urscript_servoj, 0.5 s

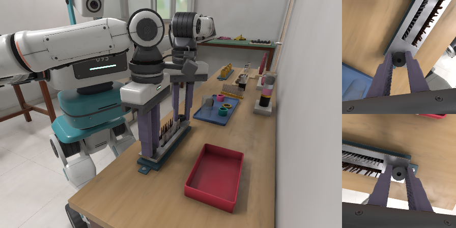R joints 103 18 -86 74 -80 101 33, 518 -82 50, 0 0 -100, 41 -91 0, 27. L joints 112 25 -96 91 -70 93 33, 460 88 50, 0 0 -100, -54 -84 0, 25. Torso joints 203. Base. Camera 813 -307 326, -63 63 -45, 70 72 2
servoj([1.8005, 0.3192, -1.5024, 1.2959, -1.3963, 1.7586, 0.5778]) # right
rq_move(202) # right
servoj([1.9546, 0.4323, -1.6722, 1.5846, -1.2205, 1.6283, 0.5720]) # left
rq_move(205) # left
set_torso([0.203])
set_base([0.000, 0.000, 0.0000])

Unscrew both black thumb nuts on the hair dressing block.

servoj([1.7652, 0.3124, -1.4472, 1.2933, -1.4377, 1.7951, -0.6061]) # right
rq_move(255) # right
servoj([2.0479, 0.4194, -1.7969, 1.5924, -1.1389, 1.5433, 1.7322]) # left
rq_move(255) # left
